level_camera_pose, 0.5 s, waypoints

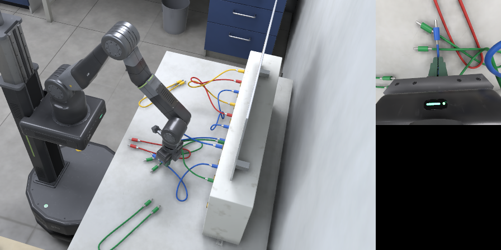R -2 1356 945, -9 99 6, 63 1 78, 2. Base. Camera 2190, 5 76 65, 100 -6 0
R500839486491599506563501578002 B500500500

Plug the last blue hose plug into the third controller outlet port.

R498839488492599507563500577019
